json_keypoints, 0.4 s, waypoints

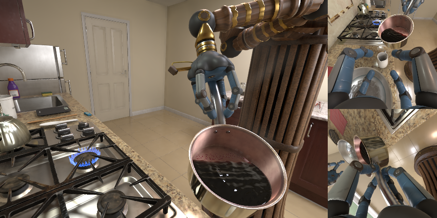R 670 71 1209, 18 44 -88, -97 -4 -22, 16, tips 0 -26 177, 9 0 178, -1 10 178, -25 3 178. L 808 410 1168, 5 -87 -49, -68 -39 62, 79, tips 0 50 179, 49 0 179, 0 -49 179, -50 0 179. Camera 1064 300 1353, -62 -73 -30, -77 64 3
{"right": {"points": [648.8, 18.2, 1314.8, 688.2, 71.9, 1213.3, 652.7, 70.4, 1205.3], "thumb": [0.0, -26.2, 176.9], "index": [9.2, 0.0, 177.8], "middle": [-0.6, 9.8, 178.3], "ring": [-24.7, 2.8, 177.7]}, "left": {"points": [801.8, 513.9, 1227.8, 773.7, 390.5, 1199.0, 841.4, 429.1, 1137.9], "thumb": [0.0, 49.5, 178.9], "index": [49.1, 0.0, 178.9], "middle": [0.0, -49.1, 178.9], "ring": [-49.7, 0.0, 178.9]}}

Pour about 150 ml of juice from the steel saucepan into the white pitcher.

{"right": {"points": [641.4, 35.6, 1320.3, 676.0, 89.9, 1218.4, 655.1, 89.4, 1213.4], "thumb": [3.0, -11.8, 169.4], "index": [-30.6, 5.0, 142.0], "middle": [-5.6, -31.2, 142.3], "ring": [2.7, -10.4, 161.4]}, "left": {"points": [800.9, 513.1, 1228.5, 772.9, 389.7, 1199.5, 840.7, 428.5, 1138.4], "thumb": [0.0, 49.7, 178.9], "index": [49.5, 0.0, 179.0], "middle": [0.0, -49.5, 179.0], "ring": [-49.5, 0.0, 179.0]}}
